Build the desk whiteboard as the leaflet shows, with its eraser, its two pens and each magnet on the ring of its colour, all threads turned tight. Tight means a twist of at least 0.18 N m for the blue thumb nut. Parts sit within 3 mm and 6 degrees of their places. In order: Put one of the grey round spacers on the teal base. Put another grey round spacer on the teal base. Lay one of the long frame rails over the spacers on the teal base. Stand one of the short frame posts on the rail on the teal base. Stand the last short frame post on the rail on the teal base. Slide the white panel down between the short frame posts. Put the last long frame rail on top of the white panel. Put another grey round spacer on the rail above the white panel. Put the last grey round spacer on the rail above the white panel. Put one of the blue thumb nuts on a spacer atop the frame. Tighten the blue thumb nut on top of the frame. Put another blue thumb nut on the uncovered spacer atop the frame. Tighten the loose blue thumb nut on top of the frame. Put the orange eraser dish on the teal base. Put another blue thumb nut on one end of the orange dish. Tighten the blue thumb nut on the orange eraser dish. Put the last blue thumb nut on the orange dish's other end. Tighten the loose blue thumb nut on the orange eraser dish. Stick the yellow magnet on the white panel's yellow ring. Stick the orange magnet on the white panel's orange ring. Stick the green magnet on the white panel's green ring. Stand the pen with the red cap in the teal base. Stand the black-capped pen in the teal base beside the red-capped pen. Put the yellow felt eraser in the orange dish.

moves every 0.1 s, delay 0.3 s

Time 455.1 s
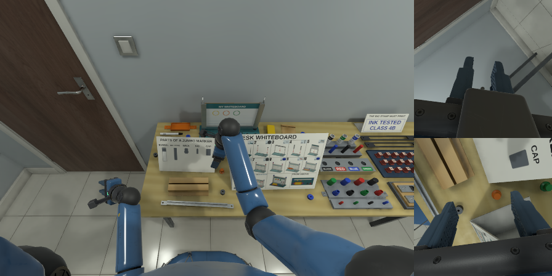C552 R509675356483598507521497598075e541645283 L383685331422548540502566425028e449653230 E500552

R503513456499494501500
R503510462499495500500
R503508467499496500500
R503505474499497501500
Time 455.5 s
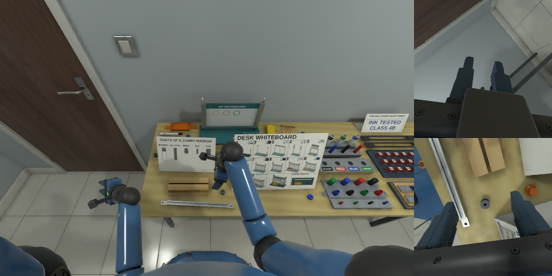C552 R509682337481598504514498599075e546652264 L383685331422548540502566425028e448653230 E500552

R503504481499497501500
R501502490
R500500497
R500500500
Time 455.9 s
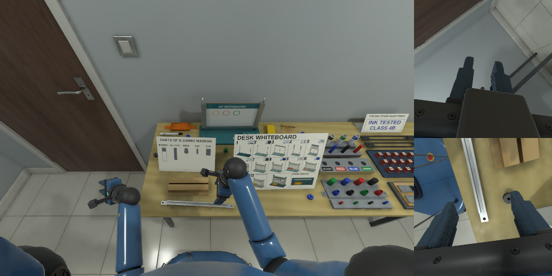C552 R511686321480598502507499600075e550654251 L383685331422548540502566425028e448653230 E500552

hold
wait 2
R488507500500500498465
R475515500500500496500
R465521500499500494500
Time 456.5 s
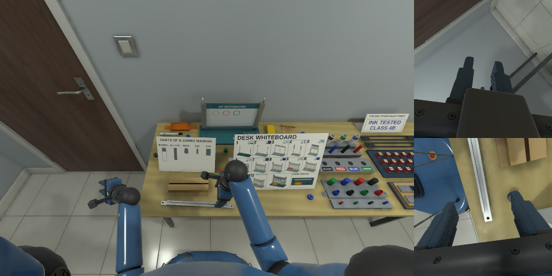C552 R511686319480598501506500600075e551654248 L383685331422548540502566425028e449653230 E500552

R460525500499500493500
R457526501500499493500
R459526501500499493500
R463523500500500494500
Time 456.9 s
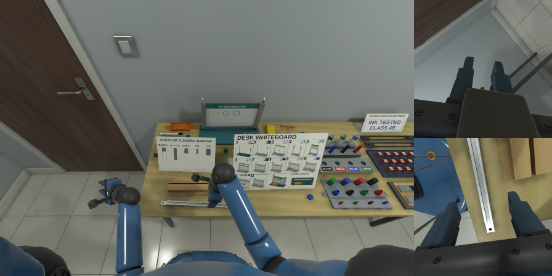C552 R501692320486599500506500600061e548654252 L383685331422548540502566425028e448653230 E500552

R468521500500500495500
R478522500500500497500
R487522500500500499500
R494520500
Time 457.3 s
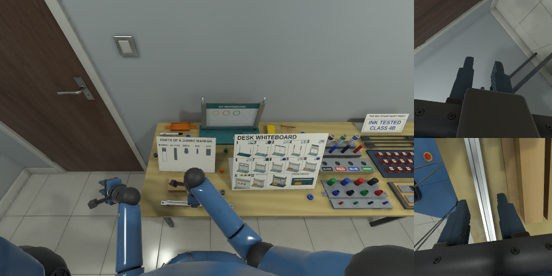C552 R484704320497600500505500600040e538652260 L383685331422548540502566425028e449653230 E500552

R498515500
R500508500
hold
R500500500
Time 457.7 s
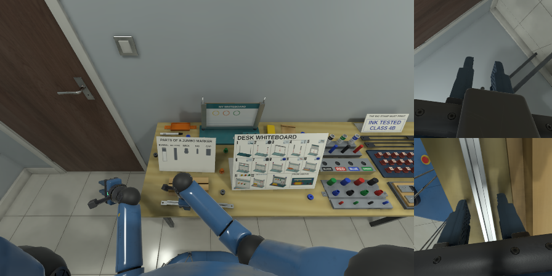C552 R477713320500600499505501600040e533650264 L383685331422548540502566425028e449653230 E500552

hold
R500500500500500500470
hold
R500499500
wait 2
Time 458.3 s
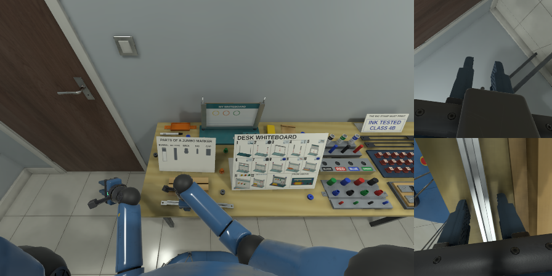C552 R476716320500600500505500600040e533650264 L383685331422548540502566425028e449653230 E500552

hold
hold
hold
R500487499
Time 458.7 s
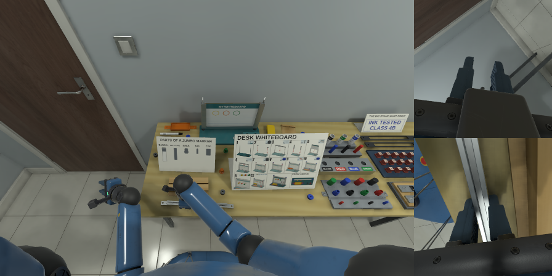C552 R476715320500600500505500600020e533650264 L383685331422548540502566425028e448653230 E500552

R500474500
R497469503500500501500
R493468507500500502500
R486464515500499505500
R480461522500499507500
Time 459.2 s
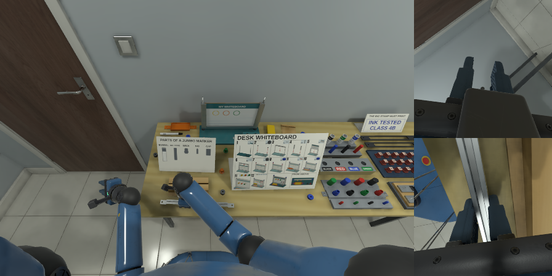C552 R476712320499600500505500600020e533650263 L383685331422548540502566425028e449653230 E500552

R477459526500498509500
R476458527500497510500 L501499501
R476457528500496510500 L508495504501502496500
R478457528500495510500 L517490508503505492540
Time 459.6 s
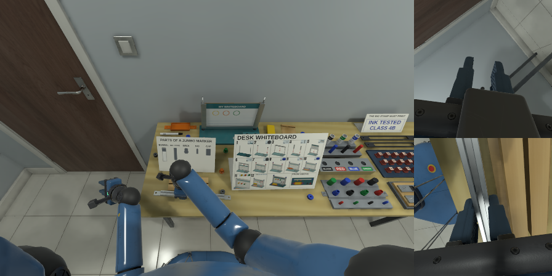C552 R471694326492600500504500600020e530648269 L383685331422548540502566425028e448653230 E500552

R480456528501494511500 L523488511505507488540
R481455529501493512500 L527488513506507486540
R483454529501492513500 L528489515506507485540
R486453529502492513500 L528489517506507484540
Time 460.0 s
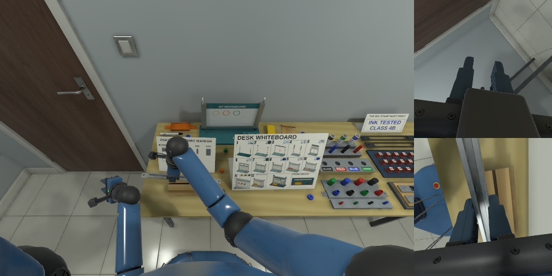C552 R462678337479598499499501600020e523641280 L386684332425551542503566425028e449653229 E500552

R488453528502491513500 L528489518505507483536
R490452527502490514500 L529488518505507483500
R494453526503489514500 L530486517505507484500
R497455525503488514500 L531485516505508484500
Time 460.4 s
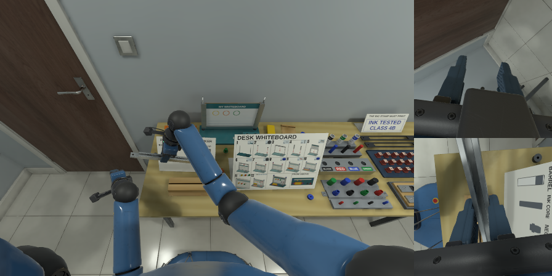C552 R453656351459591497486497599020e519633292 L399678339445562556511572431053e448653229 E500552

R501457522503488515500 L531484516505508484500
R504460520503489515500 L531482516505509484500
R506464518503490514500 L531480515505509484500
R508467516502490515500 L531477514504510485500
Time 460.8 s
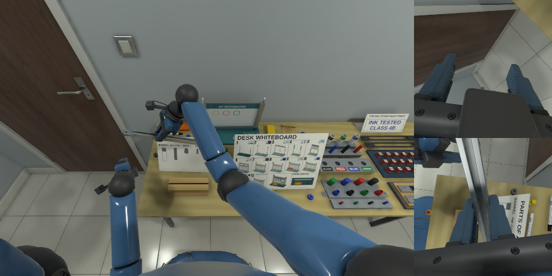C552 R450636363441580491471489595020e519622305 L413672347468569565522572435075e447654233 E500552

R511471514502490516500 L532476512504511486500
R514474512502490516500 L532474510504511486500
R516479510502491516500 L531472508504511486500
R517483508501492516500 L529469507505512486500
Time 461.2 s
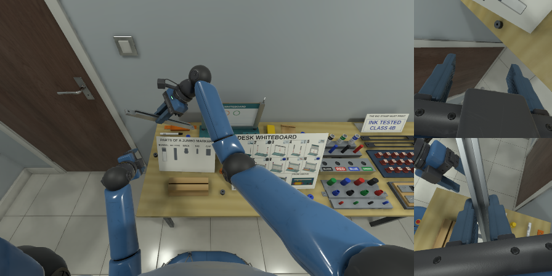C552 R452621370428568484460478589020e524614314 L425665353490569572530571436075e446654239 E500552

R518487504500492517500 L528469504504512486500
R518491501500493517500 L526468501504513487500
R518497499499494517500 L524466499505513487500
R518500496498494517500 L523465497505513487500
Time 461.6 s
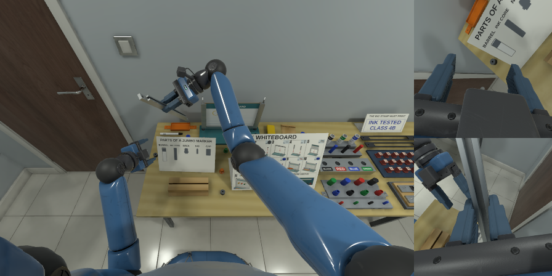C552 R458611375416548474455465582020e530609319 L438653357517563575534568435075e445654246 E500552

R517504492498494518500 L520465495504513488500
R516507488498494518500 L517464493504513488500
R515511485498495517500 L514463491504514487500
R513511484498496516500 L512463489504514487500
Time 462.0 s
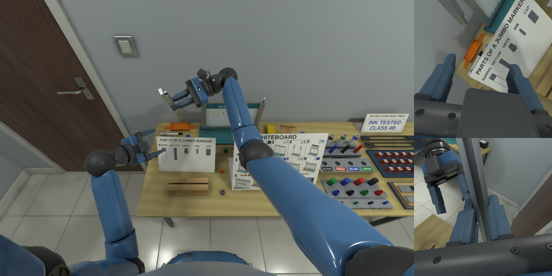C552 R467608376409522463458453577020e536610320 L451637357546551573534565433075e442654253 E500552

R510511484498496514500 L508464488503513488500
R508510484498496512500 L506466488502512489500
R506509486499497509500 L504471489501511490500
R504507489499498507500 L503476489501509492500
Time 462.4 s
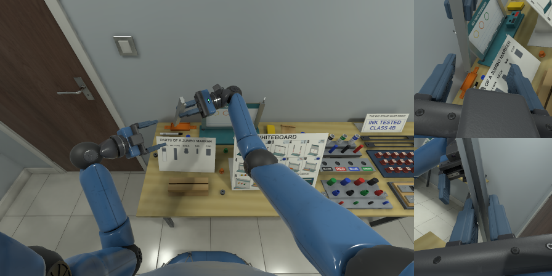C552 R473612371410499457464446576020e540617316 L457622354566538565533563430075e439653260 E500552

R502503494499499504500 L502481491501507493500
L501486493500506495500
L501492496
L501497499500501499500
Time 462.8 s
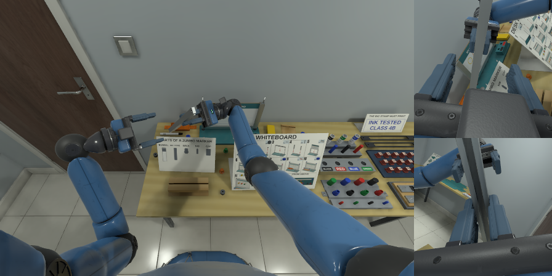C552 R476617364414482453471442576020e541621313 L459608349582523552530560426075e434651267 E500552

hold
L500500499
R500499499501500501500
R500496499e500496500 L500496500e500496500
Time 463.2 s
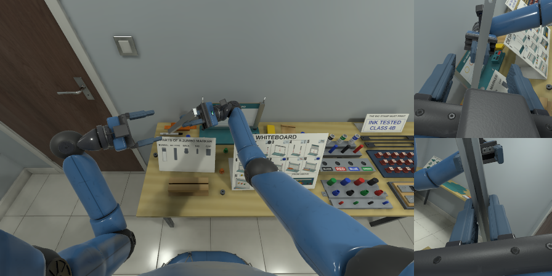C552 R476617364414481453471442576020e541622313 L460604347586519547528559424075e433650269 E500552

R500489499e500490500 L500490500e500490500
R500482500e500483500 L500483499e500483500
R500477499e500481500 L500477499e499479502
R500474499e500480499 L500474499e498478504
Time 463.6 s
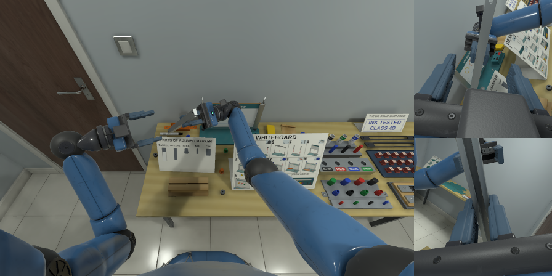C552 R476617364414481453471441576020e541622313 L460604347586519547529559424075e433650269 E500552

R500476499e500481499 L500476499e499479502
R500479500e500480500 L500480500e500480500
R500480500e500480500 L500481500e501480499
R500480499e500480500 L501480499e501480499
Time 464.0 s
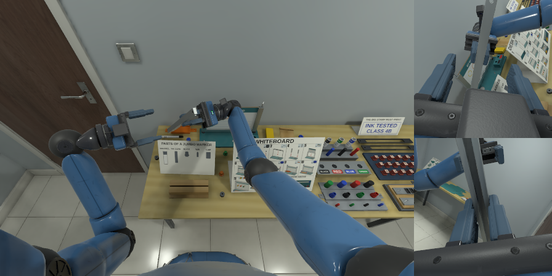C552 R476616364414481453471441576020e541621313 L460603347586519547529558424075e433649270 E500552

R500479499e500480499 L501479499e500480500
R500479499e500480500 L500480499e500480500
R500479499e500480500 L500480499e500480499
R500479500e500480500 L500480500e500480500
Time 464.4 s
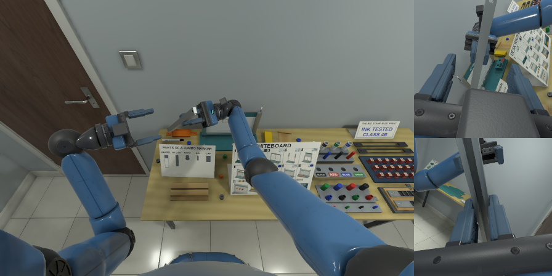C552 R476615364414481453471441576020e541622313 L460602347586519547529559424075e433650270 E500552

R500480500e500481500 L500480500e500480500
R501484500e500480500 L500484500e501481497
R501491499e500484500 L500491499e503486495
R500496499
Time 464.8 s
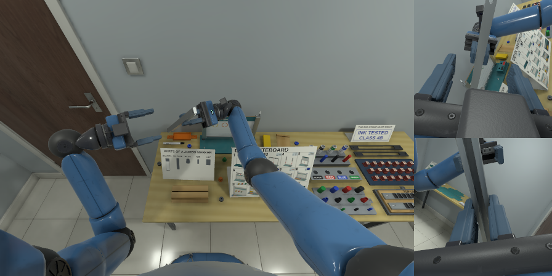C552 R476615364414481453471441576020e541622313 L460602347586519547529559424075e432650270 E500552

hold
hold
hold
hold
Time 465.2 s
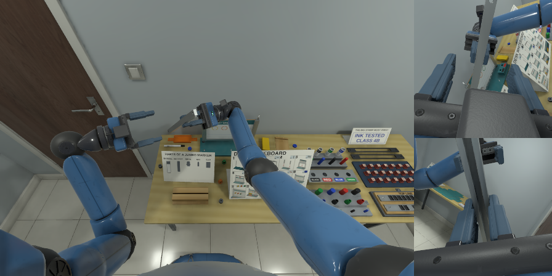C552 R476617364414481452471441576020e541622313 L460604347586519547529559424075e433650269 E500552

B501500499
B504498495
B509495490
B515492485
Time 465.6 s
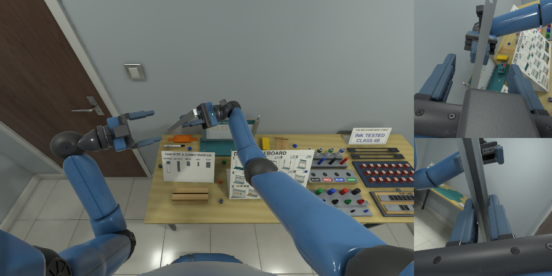C552 R476617363414481453471441576020e541622313 L460604347586519547529559424075e433650269 E500552

B520490479
B524489475
B527487471
B529485469
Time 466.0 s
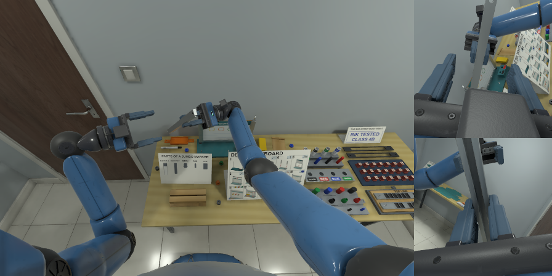C551 R477617364414481452471441575020e542622314 L460604347586519547529559424075e434650270 E500552

B530484467
B530484467
B530485467
B529485468
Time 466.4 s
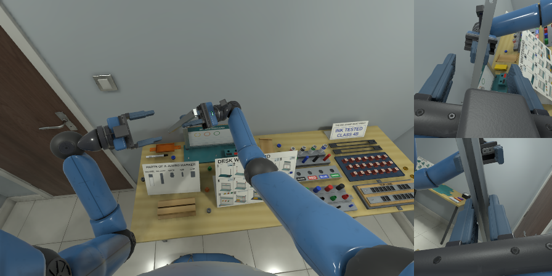C552 R476617363414481453471441576020e541622312 L460604347586519547529558424075e433650269 E500552

B528486469
B525488473
B521490477
B516491482
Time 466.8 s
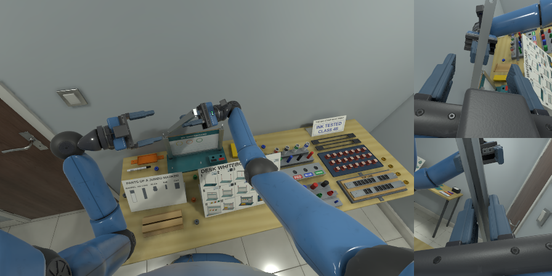C552 R476617364414481453471441576020e540622313 L460604347586519547529559424075e433650269 E500552

R499498496500500500500 B512494486
R499497496 B507497492
hold
L498499498
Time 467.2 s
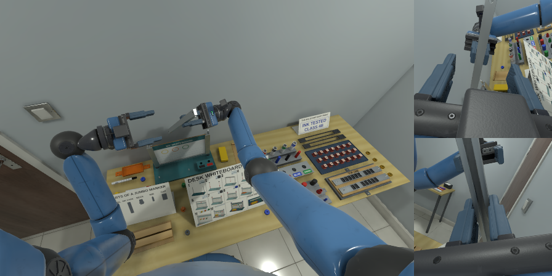C552 R476617363414481453471441576020e540621312 L460604347586519547528558424075e433650268 E500552

hold
hold
hold
R502500501
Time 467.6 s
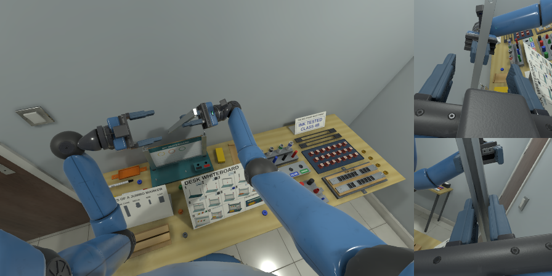C552 R476617363414481453471442576020e540622312 L460604347586519547528559424075e433650269 E500552

hold
hold
hold
L503509508500500500465
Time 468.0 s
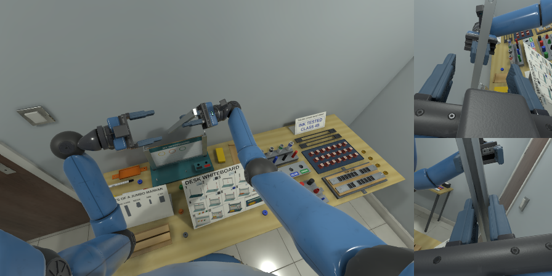C552 R476617364414481453471441576020e541622313 L460604347586519547529559424075e433650269 E500552

L508520518
L512528526
L514532530
L513532529
